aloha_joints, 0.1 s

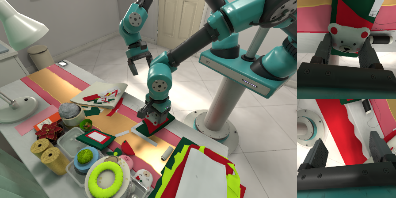R joints -1 44 87 18 51 79, 668 -181 913, 0 56 -83, 100 1 1, 85. L joints -19 65 76 -27 48 44, 733 11 806, 2 1 -100, 9 -100 -1, 55. Camera 1001 314 1296, -42 -58 -70, -81 59 0
[-0.340, 1.135, 1.329, -0.475, 0.841, 0.773, 0.59, -0.025, 0.765, 1.514, 0.318, 0.883, 1.379, 0.91]

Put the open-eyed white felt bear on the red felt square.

[-0.345, 1.152, 1.347, -0.461, 0.825, 0.762, 0.58, -0.025, 0.765, 1.514, 0.318, 0.882, 1.379, 0.91]
